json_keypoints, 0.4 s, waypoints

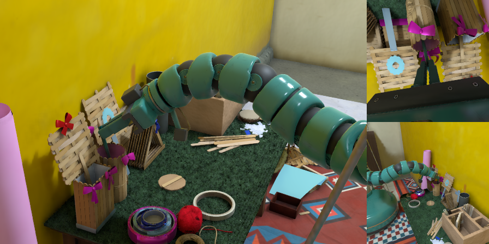R 671 164 157, 38 70 -61, -88 48 1, 7. Camera -193 364 659, 81 -34 -48, -38 -93 3
{"arm": {"points": [625.3, 80.5, 230.1, 682.7, 157.7, 157.1, 659.2, 170.7, 157.3]}}

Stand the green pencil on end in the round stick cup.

{"arm": {"points": [623.9, 78.1, 194.5, 678.5, 156.7, 121.5, 661.0, 166.4, 121.6]}}
